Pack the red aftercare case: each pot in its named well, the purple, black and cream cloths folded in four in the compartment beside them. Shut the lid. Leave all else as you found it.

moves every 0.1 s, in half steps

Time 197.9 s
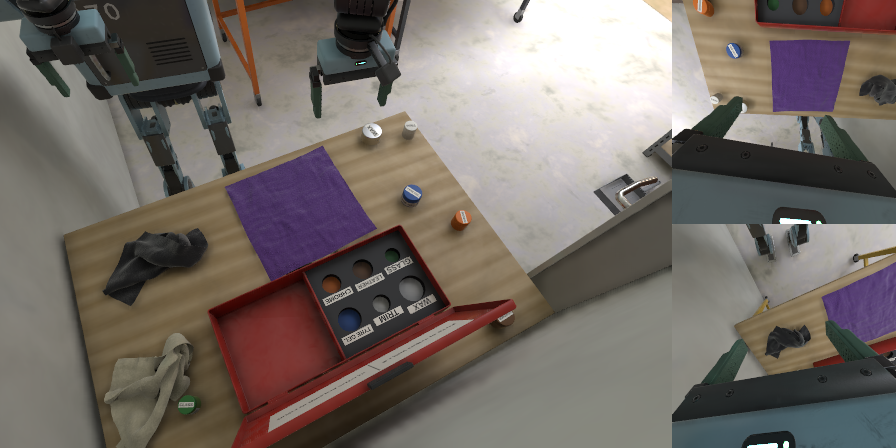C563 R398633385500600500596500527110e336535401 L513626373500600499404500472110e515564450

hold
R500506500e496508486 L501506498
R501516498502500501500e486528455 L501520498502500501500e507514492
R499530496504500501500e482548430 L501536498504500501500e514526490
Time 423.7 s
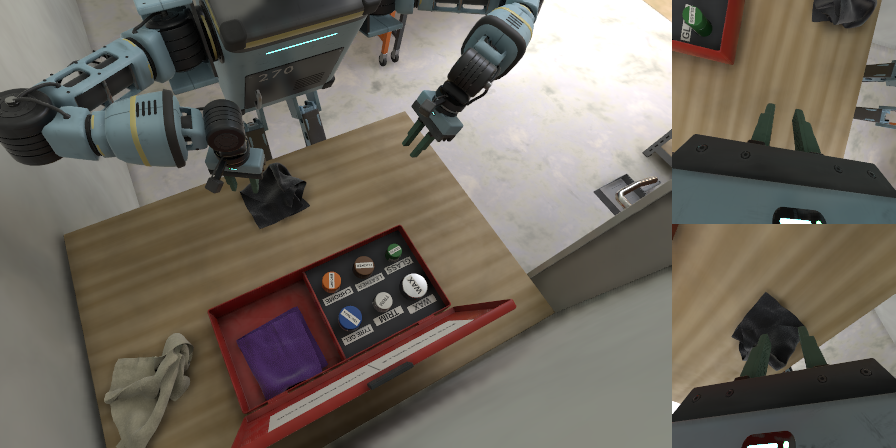C563 R456689367500600502401500510040e381626355 L554678391462591481456500590026e616628466

R489496477494514500500
R496496488
hold
R500500500500500500500
hold
R500502500 L498500499
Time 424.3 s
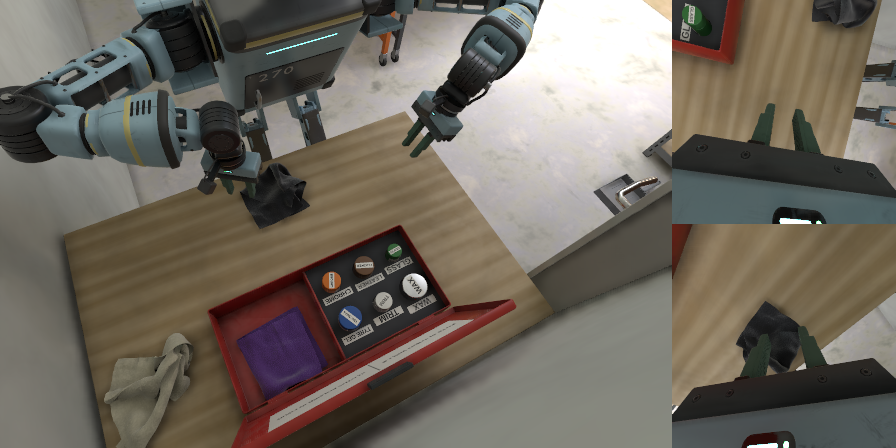C563 R455689365500600500401500515040e379626357 L554678391462591481456500590026e616628466

R503506499500494500500 L492504499500504500500
R504510499500488500500 L482508496500510500503
R507516498500480500500 L470514494500518500500
R510522497500472500500 L462518493500522500500
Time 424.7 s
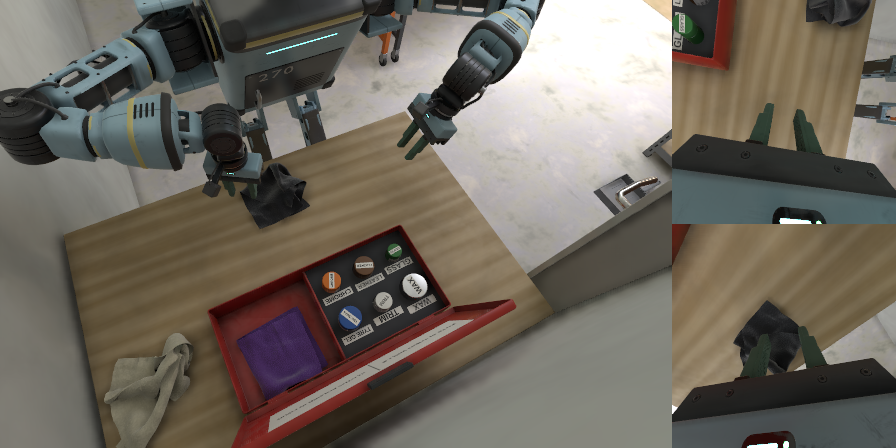C563 R456691364500600500400500506040e380627356 L550679390461591484463500593029e615629462

R512526496500468500500 L457522491500524500500
R511526498500468500497 L455522490500526500503e488502455
R511526498500468500500 L455522490500528500500e486502455
R511526498500468500500 L456520493498526499500e483506453
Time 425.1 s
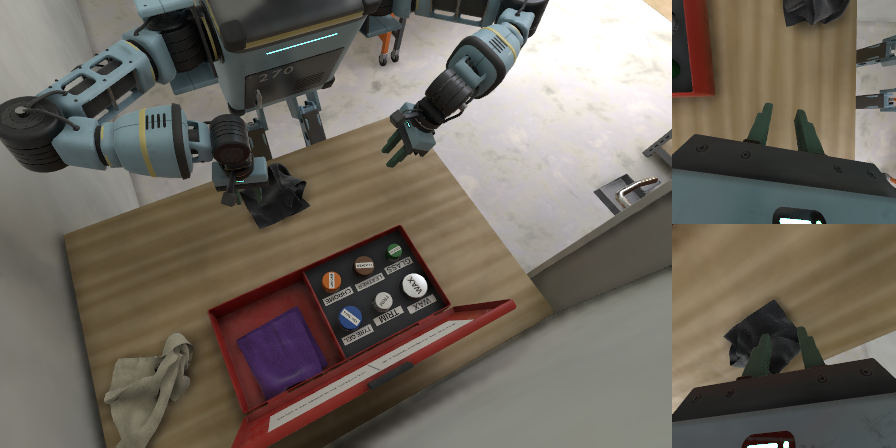C563 R458697364500600500402500482037e383629354 L540684388458591492481500598032e612630452

R512526496498468499500 L456522493500526500500e479510450
R511526498498468499500 L457522491500526500504e478512450
R510524497500470500500 L457520491500524500500e478510454
R507522498500474500500 L460520492500522500500e479510458
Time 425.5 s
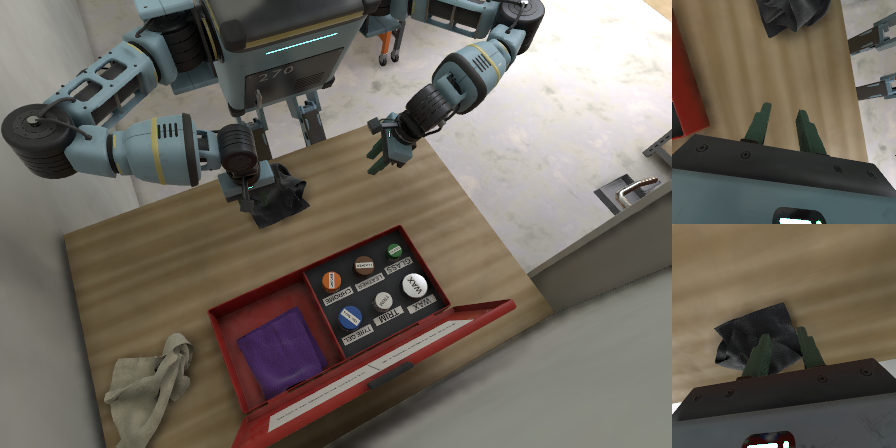C563 R461702363500600500409500458037e386631352 L530689387458591501501500600036e607632442

R507520498500484500500 L463516491500518500500
R506520500 L463516491499516502500
R504520499 L461514490499516502500
R503520499 L461514490500514500500
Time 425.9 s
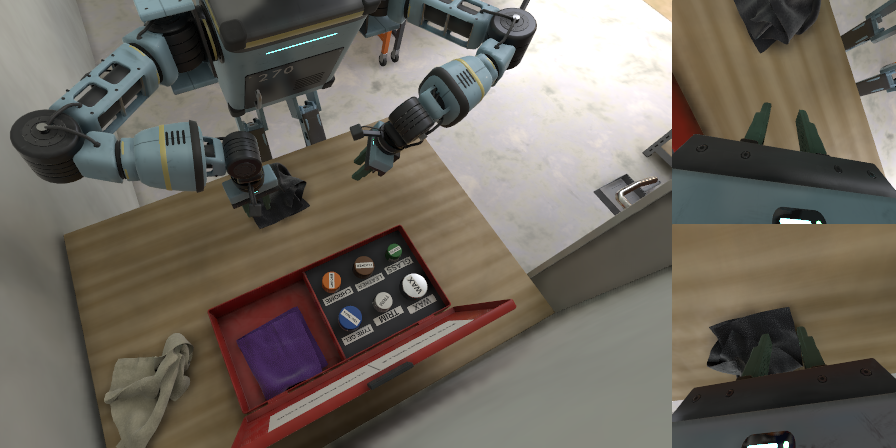C563 R462707363500600500412500452037e388633351 L522692385458590506514500599036e601634433

R503518499 L460514492500514500500
R503518499 L461514490498514499500
R502520501 L463514491498514499500e472502467
R502520501 L463514491500514500500
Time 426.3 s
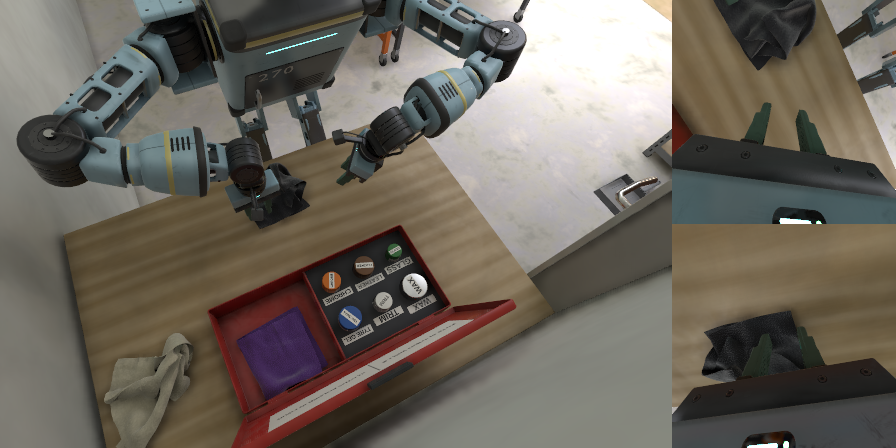C563 R462711363500600500412500452037e389635350 L514696383459591510525500597036e595636426

R503516499 L467512492500512500500
R503512499 L475510493500508500500
L486506497
R500502500 L496502499500502500500
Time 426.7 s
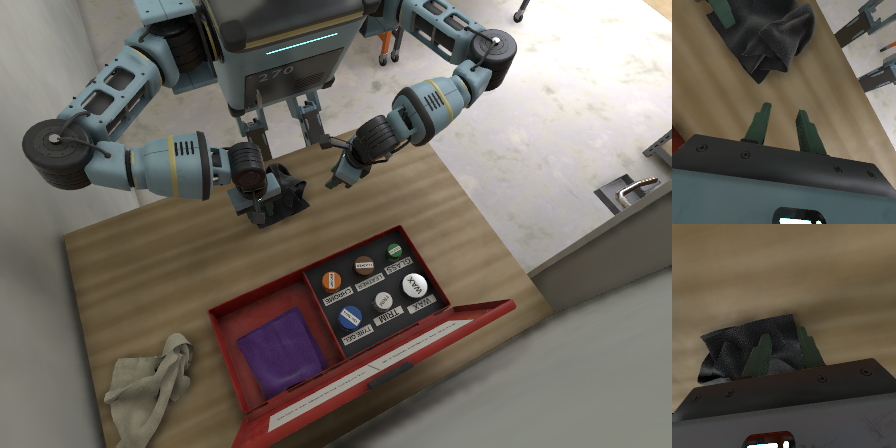C563 R463714362500600500412500452037e390637350 L508698382460591513531500595036e590638421

L500498500
hold
R500500500500500500504
R506506502
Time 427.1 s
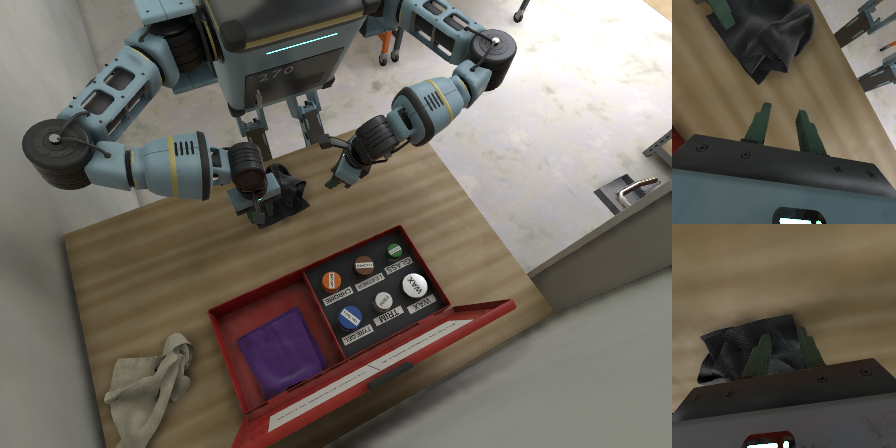C563 R463714362500600500412500452037e390637350 L508697382460591514532500595036e590638421

R509512503500500500505
R509514503
R506514502e512498496
R502512501e511498498
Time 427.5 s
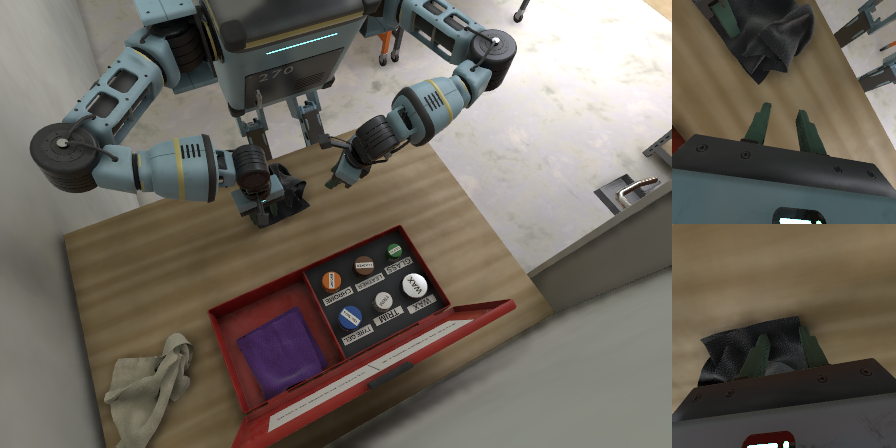C563 R464717363499600500412500452042e393638349 L508697382460591514532500595036e590638421

R503508499e503504499
R501508498e500506500
R500508500
R499506502 L500502500
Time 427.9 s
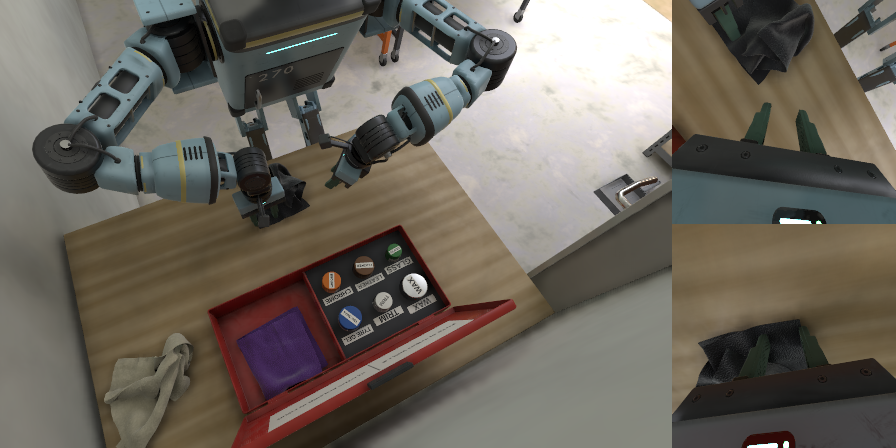C563 R465718363500600500412499452042e394638348 L508697382460591513532500595036e590638421

hold
hold
hold
R500506500500500500494
hold
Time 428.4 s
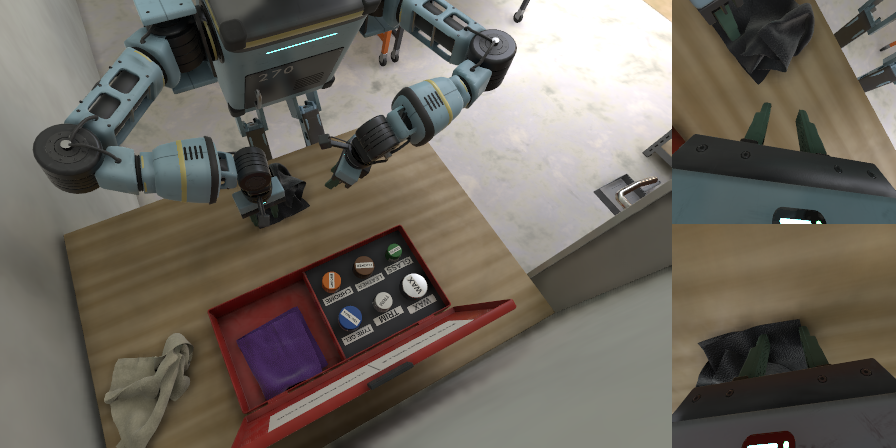C563 R465718363499600499412499452037e394638348 L508698382460591513532500595036e590638421

R499506502500500500494
hold
R499506502502500501493
hold
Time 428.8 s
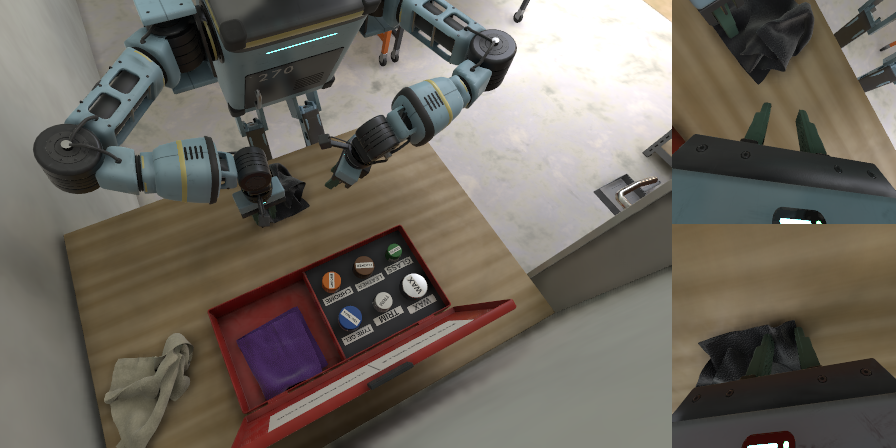C563 R465718363499600500412499452030e394638348 L508698382460591513532500595036e590638421

hold
hold
R500506500500500500494
hold
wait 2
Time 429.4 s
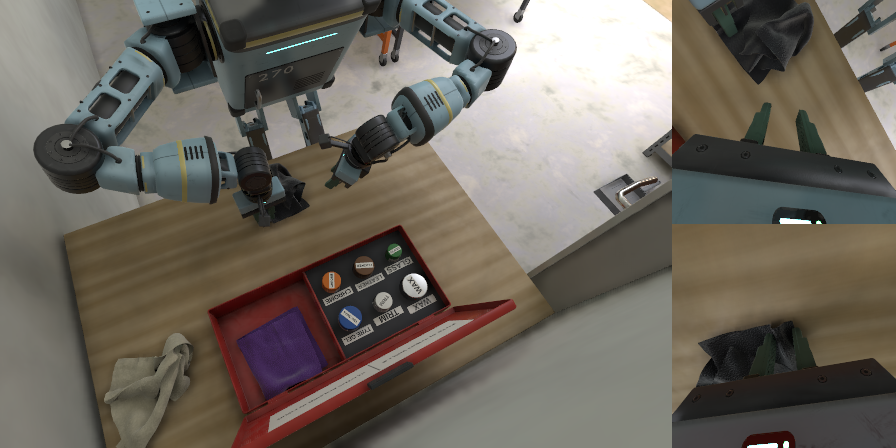C563 R465718363499600499412499452024e394638348 L508698382460591513532500595036e590638421

R500506500500500500493
hold
R497506501
hold
R499506502500500500494
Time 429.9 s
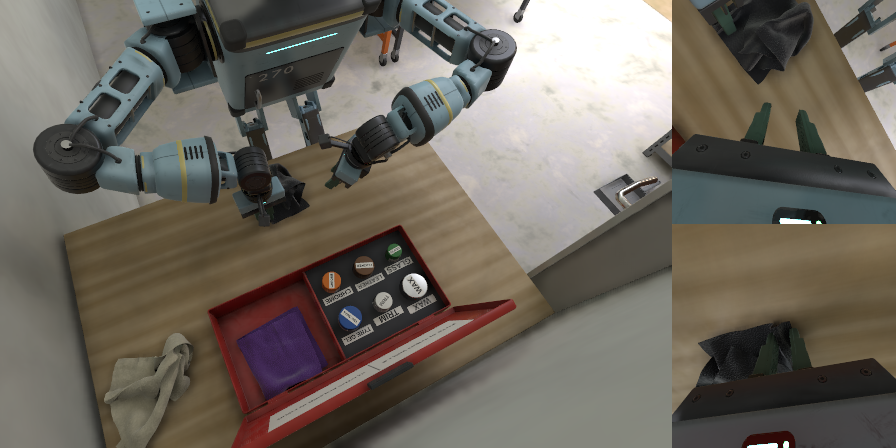C563 R465718363499600499412499452018e394638348 L508698382460591513532500595036e590638421

hold
hold
R498506499502500501500
R498506499502500501496
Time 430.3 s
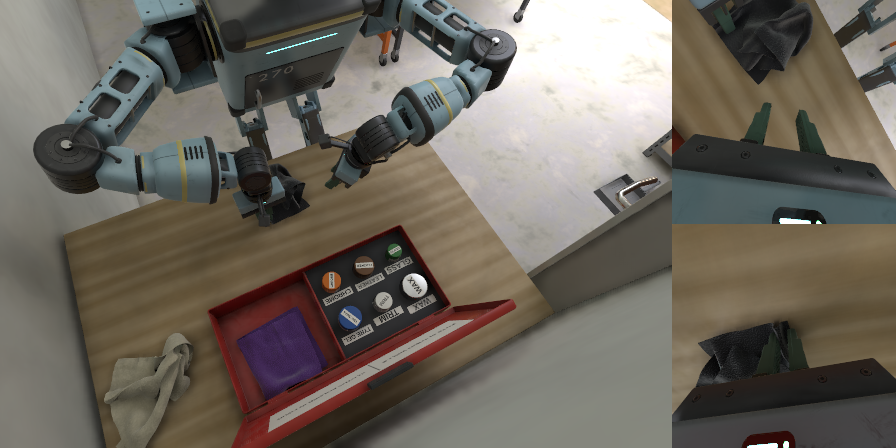C563 R465718363499600499412499452008e394638348 L508698382460591513532500595036e590638421

hold
R499506502
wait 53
R495498496
R492490493
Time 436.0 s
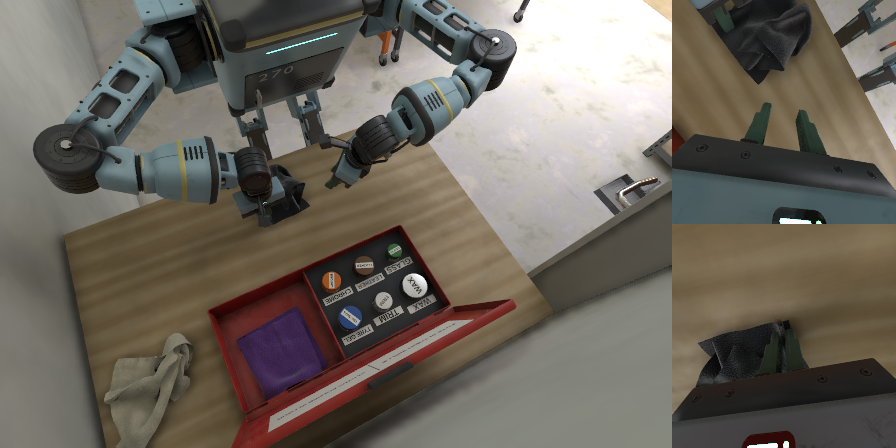C563 R464718363499600500412499452006e393638349 L508698382460591513532500595036e590638421

R489484490500500500495
R488480487
R482484479499500502500
R478488473496502505500
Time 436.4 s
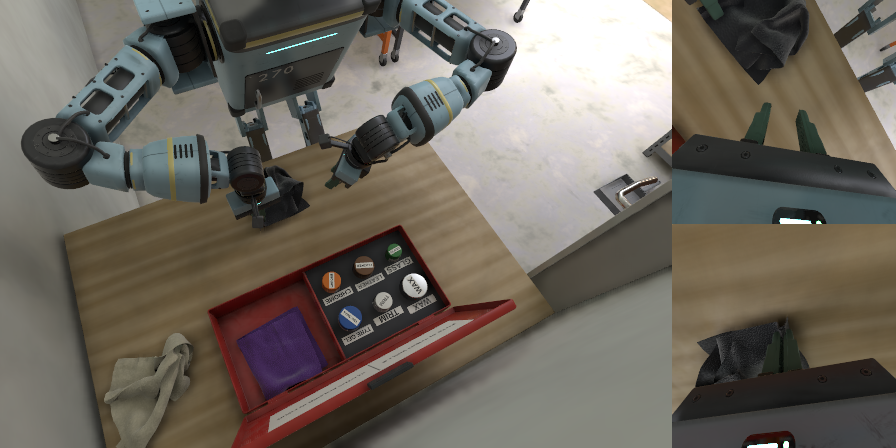C563 R461714359499600499412499452003e389636350 L508698382460591513532500595036e590638421

R474492472495502507500
R472494471495502507500
R470494470495502507500
R471494468495502507500e485488507
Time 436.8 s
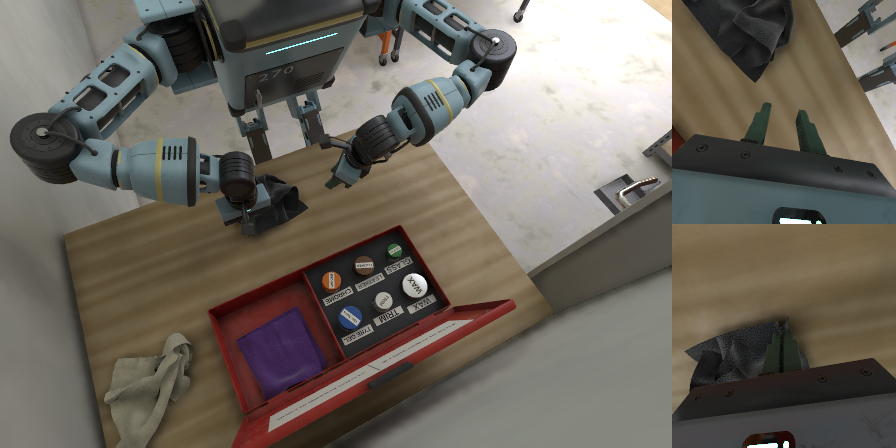C563 R455713353494600496412493454003e385636352 L508698382460591513532500595036e590638421

R473494469497502508500
R474494472497502508500
R475496474495502507500
R478496479496502505500
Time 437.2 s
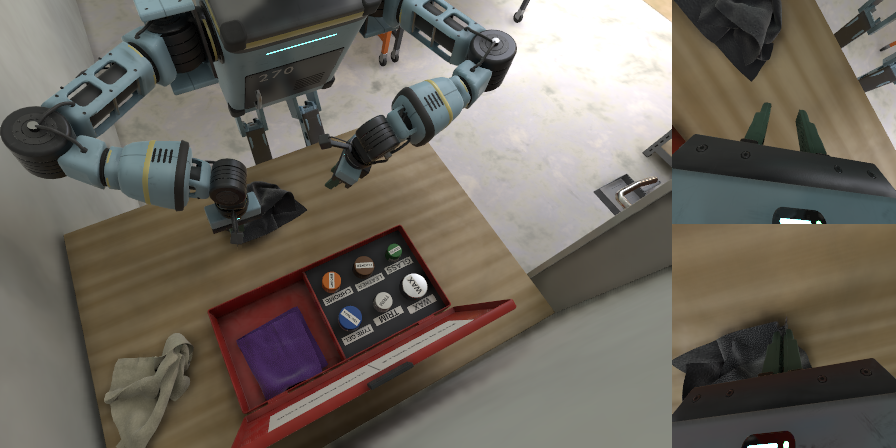C563 R449712347488599494411487455003e382634354 L508698382460591513532500595036e590638421

R489498490
R497500497
hold
hold
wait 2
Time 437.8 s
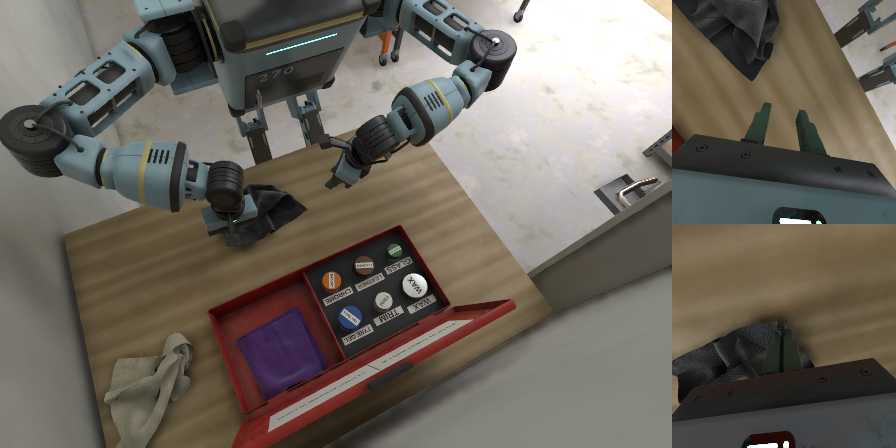C563 R448711346488599493411486456003e381634354 L508698382460591513532500595036e590638421

R497500497 L491502495497506497500
R493500495501500498500 L481506487496512492500
R487500493502500494500 L469510479494518487500
R484500492504500495500 L463512474492522482500e440482455
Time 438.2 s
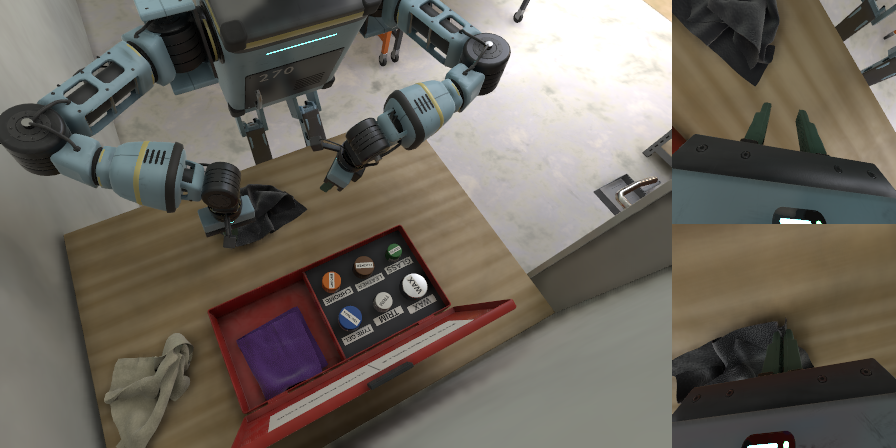C563 R446711345489599494411488456003e379634356 L504699379466593514540501592036e584637416

R482500490504500495500 L459512473490524480500e431476454
R482500490502500494500 L458512470488526481500
R484500492502500494500 L459514471490524481500
R486498493502500494500 L463516472492522482500
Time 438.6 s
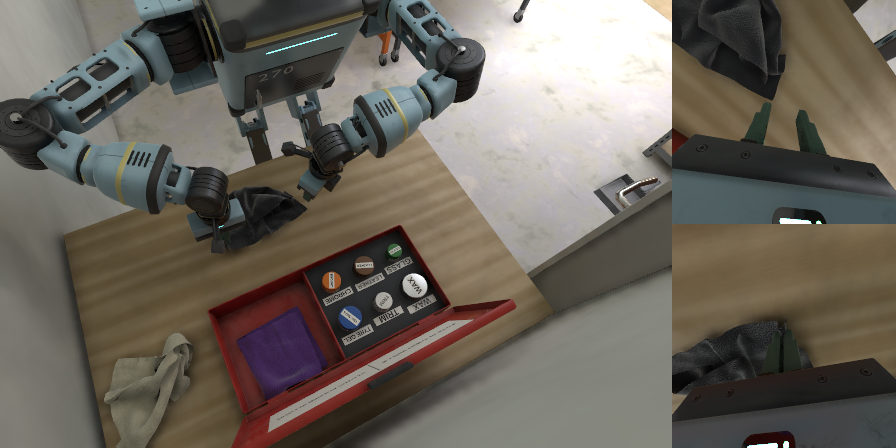C563 R442711343494600496411493455003e373635359 L495702373483598511556501583036e569634407

R489500494 L469518479493516489500
R493500495501500498500 L474520482496508494500
R495500496 L478522486
R495500496 L479524486
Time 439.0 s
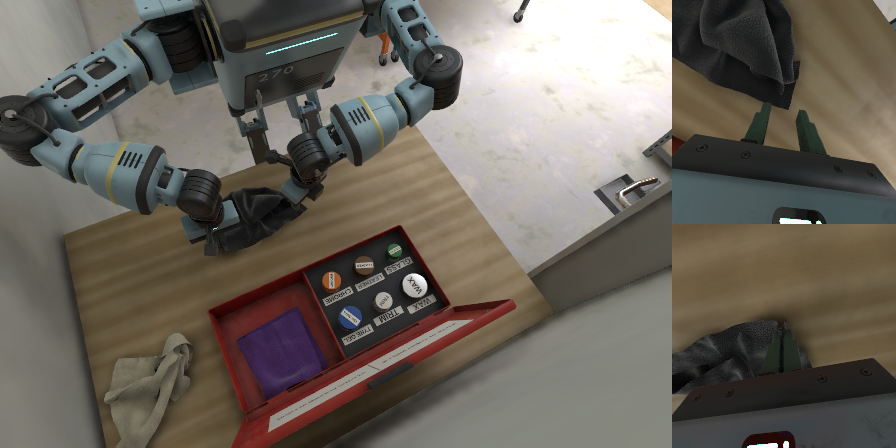C563 R441711342496600497411495456003e371636361 L489706369489599509562499578036e559636403

R496500499 L482524490
R496500499 L486520491
L491512495
hold
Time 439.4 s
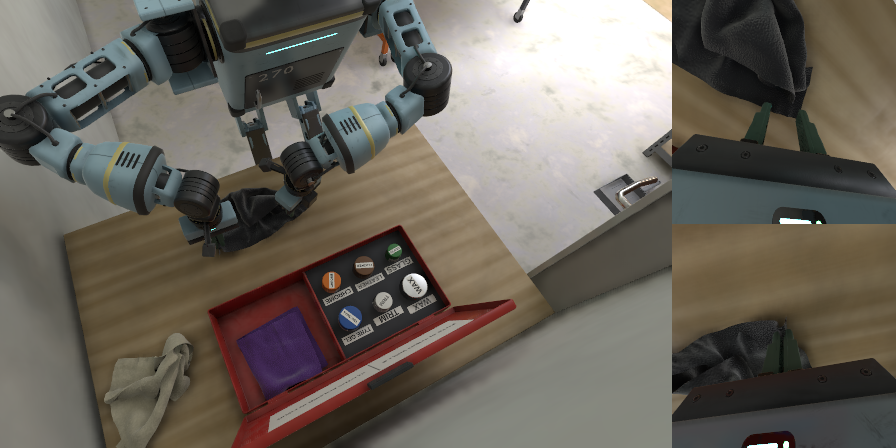C563 R440711342495600497411495455003e370636361 L486710367489599509562500578036e555639402

hold
hold
L499508502496504494500e491492497
L499518502491506488500e484486497
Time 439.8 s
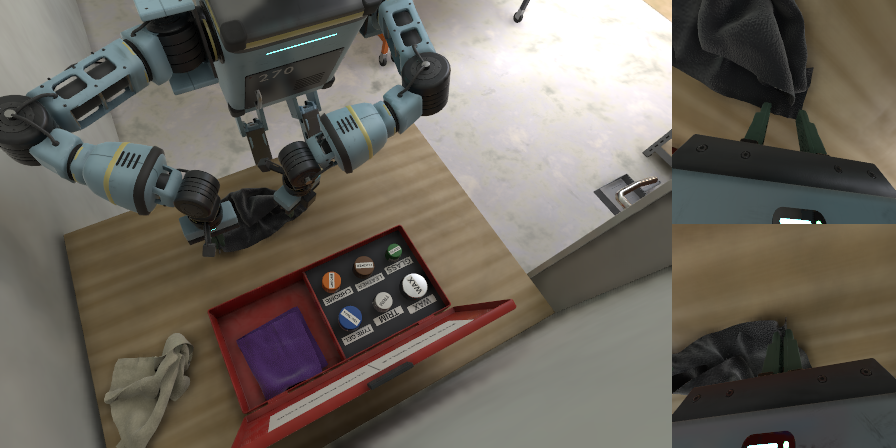C563 R440712342495600497411495455003e370636361 L485712368492599507564500577036e554638402

L499520502489508488500
L499518502489506490500
L499516502494504494500
L500512500
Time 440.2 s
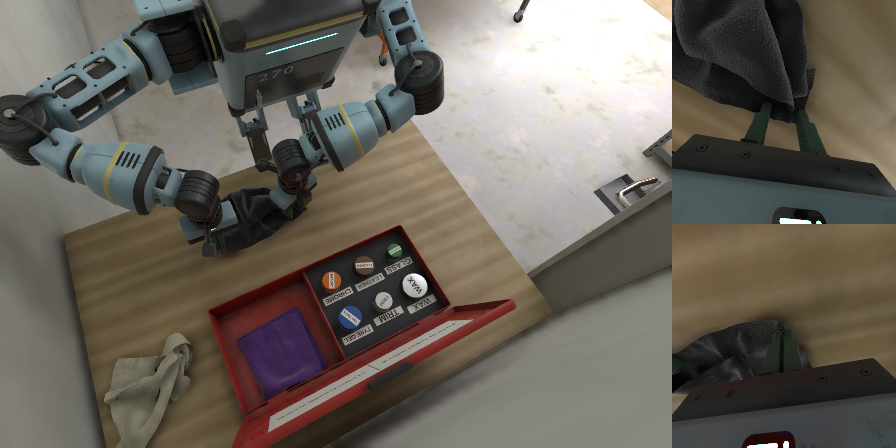C563 R440711342495600497411495455003e370636361 L485715368498600501567500575036e551637401

L500512500
L499510502
L499506502
hold
hold
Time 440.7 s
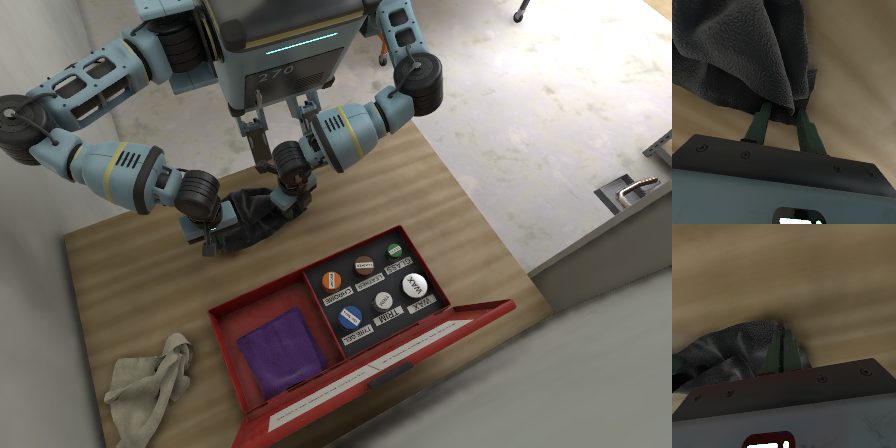C563 R440711342495600497411495455003e370636361 L485717368499600501567500575036e551638401

R502500501 L500504500500500500495
R504500501 L500504500500500500490
R506500502
R506500502 L500504500502500501496
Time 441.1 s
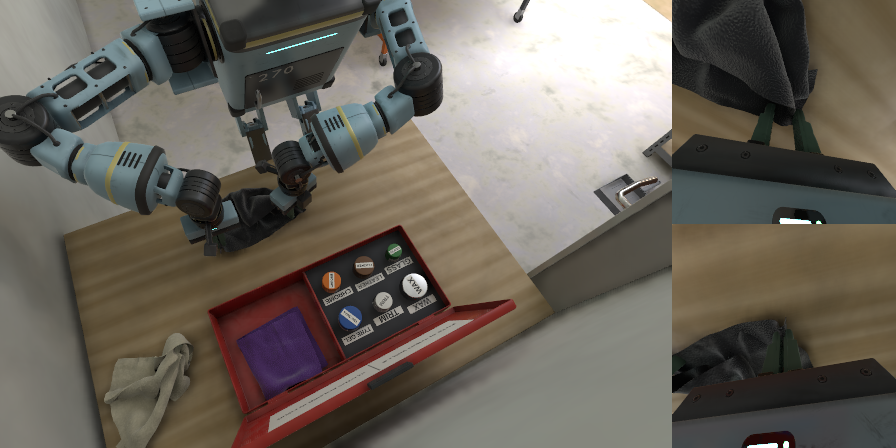C563 R441711342495600497411495456003e371636361 L485717368499600501567500575022e551638401

R505500504
R505500504 L499504502500500500495
R506500502
R506500502 L500504500500500500496
